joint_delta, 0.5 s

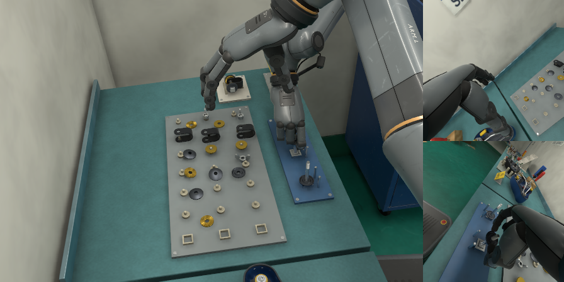R joints 19 65 -51 123 79 -50 -43, 388 -132 50, -2 1 -100, 2 100 1, 16, tips 18 23 108, 26 67 109, 6 45 68, -13 41 60. L joints 53 54 -40 137 49 -104 75, 497 92 368, 0 0 -100, -100 0 0, 96, tips 17 13 122, 29 -106 123, 6 -107 125, -18 -107 121. Torso joints 744. Camera 516 642 753, 7 -75 -66, -100 -1 -8

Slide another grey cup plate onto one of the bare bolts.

R477475475467455540477497t500501499i500497499m500500500r500500500
